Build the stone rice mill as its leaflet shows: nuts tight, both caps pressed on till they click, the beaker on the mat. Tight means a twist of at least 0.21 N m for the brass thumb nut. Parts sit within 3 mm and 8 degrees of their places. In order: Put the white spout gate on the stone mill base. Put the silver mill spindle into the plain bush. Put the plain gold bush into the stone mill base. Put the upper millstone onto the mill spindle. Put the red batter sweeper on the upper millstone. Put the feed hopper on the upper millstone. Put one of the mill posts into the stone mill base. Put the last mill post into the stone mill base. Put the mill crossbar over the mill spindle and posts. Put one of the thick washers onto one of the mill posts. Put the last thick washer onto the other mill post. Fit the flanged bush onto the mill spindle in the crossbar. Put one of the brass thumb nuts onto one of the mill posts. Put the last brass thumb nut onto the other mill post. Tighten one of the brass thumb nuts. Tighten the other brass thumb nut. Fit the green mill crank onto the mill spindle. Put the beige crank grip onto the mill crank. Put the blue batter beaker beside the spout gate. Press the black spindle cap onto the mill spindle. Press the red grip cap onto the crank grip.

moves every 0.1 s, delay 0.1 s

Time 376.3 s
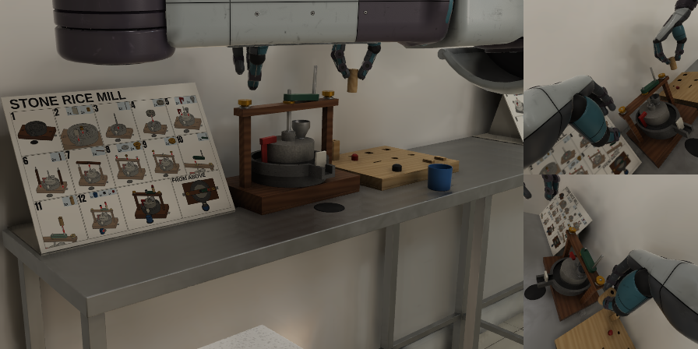C515 R552535636492600499402492521013t522539653i533574655m509571654e697504632 L494530566497590543524542412040t522472653i534411655m509412654e465500410

R460460484499499501500e457485511
R464465485500499501500e459485508
R470469487
R476475490500499501500
R484488493
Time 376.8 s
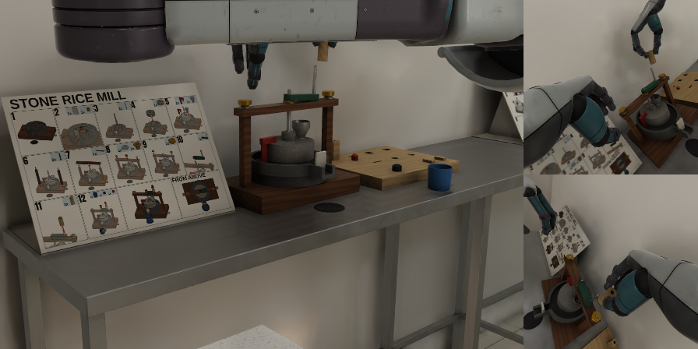C515 R534517629491600499402491519013t522539653i533574655m509571654e676497637 L494530566497590543524542412040t522472653i534411655m509412654e465499410

R491498497500500501500
R497506498
R500507500
R500504500
R500503500
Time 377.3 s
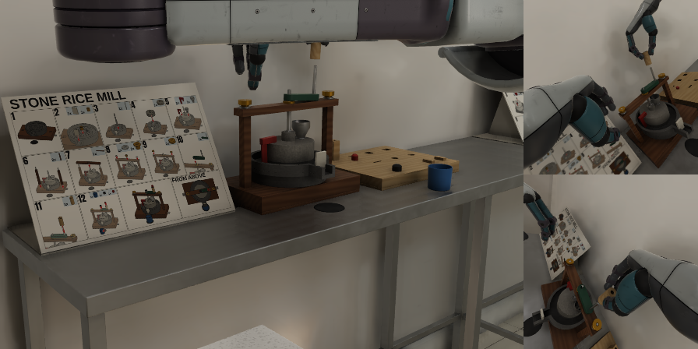C515 R531517628490600498402491519013t522539653i533574655m509571654e672497637 L494530566497590543524542412040t522472653i534411655m509412654e465499410

R500503500
R500502500
hold
hold
R500501500499500500500
R500502499498500499500
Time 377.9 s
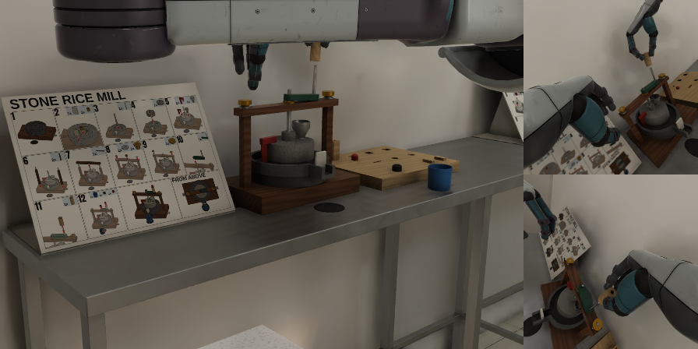C515 R530518628490600498402491519013t522539653i533574655m509571654e672497637 L494530566497590543524542412040t522472653i534411655m509412654e465499410

R501504499497499499500
R501505499498499499500
R501506500
R500505500
R500504500t499509497i500496498
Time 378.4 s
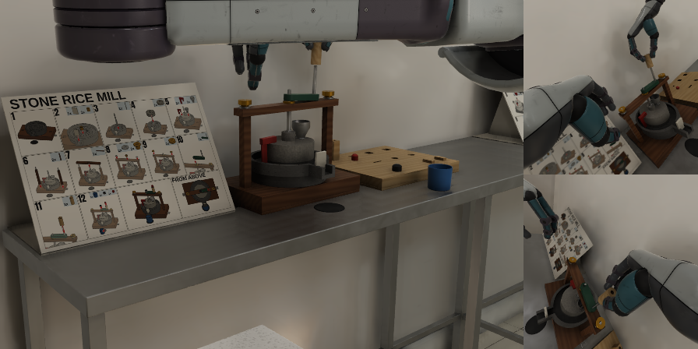C515 R531520627492600495402493518013t522539653i533574655m509571654e672498637 L494530566497590543524542412040t522472653i534411655m509412654e465499410

R499504500
R499504500
R500505500
R500505500
R500506500
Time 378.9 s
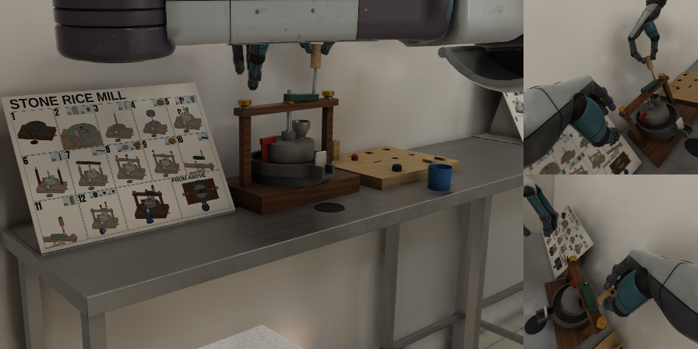C515 R531522627492600495402493518013t521539653i534574654m509571654e672499637 L494530566497590543524542412040t522472653i534411655m509412654e465499410

R499506499
R499507499
R499507499
R500507500
R500506500
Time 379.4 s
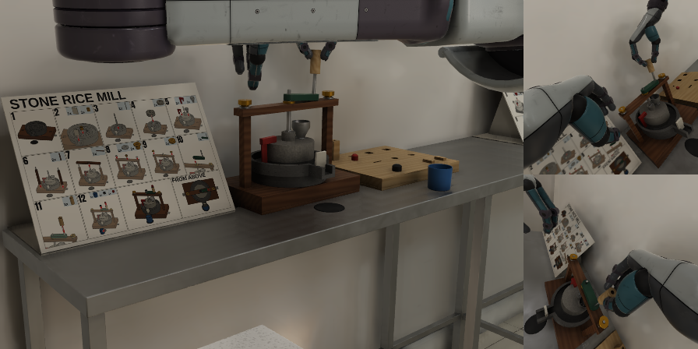C515 R530526627492600495402493518013t521539653i534574654m509571654e672501637 L494530566497590543524542412040t522472653i534411655m509412654e465499410

R500506500
R500506500
R500506500e501499500
R499506500
R499506500
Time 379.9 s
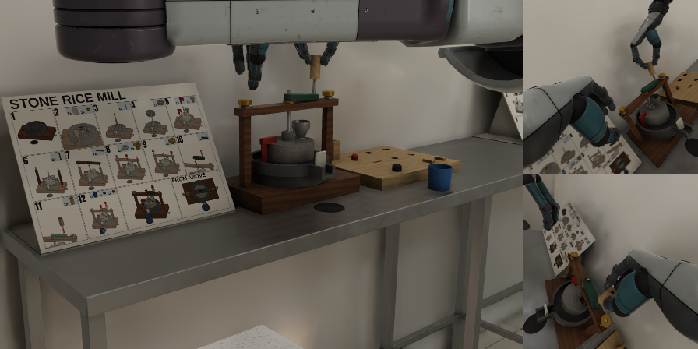C515 R530529627492600495402493518013t521539653i534574654m509571654e672502637 L494530566497590543524542412040t522472653i534411655m509412654e465499410

R499506500
R500506500
R500506500
R500506500
R500507499
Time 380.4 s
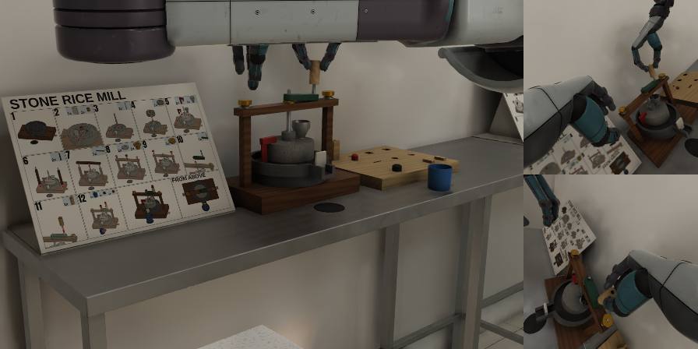C515 R530532627492600495402493518013t521539653i534574654m509571654e673503637 L494530566497590543524542412040t522472653i534411655m509412654e465499410

R500507499
R499506500
R499506500
R499506500
R500507500
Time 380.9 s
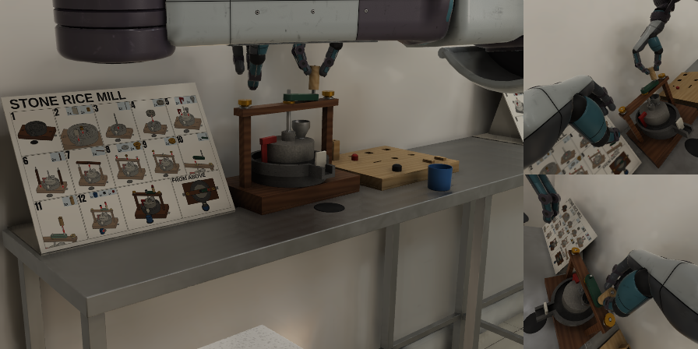C515 R530535627492600495402493518013t521539653i534574654m509571654e673505637 L494530566497590543524542412040t522472653i534411655m509412654e465499410

R500506500
R500505500
R500503500
R500502500
hold
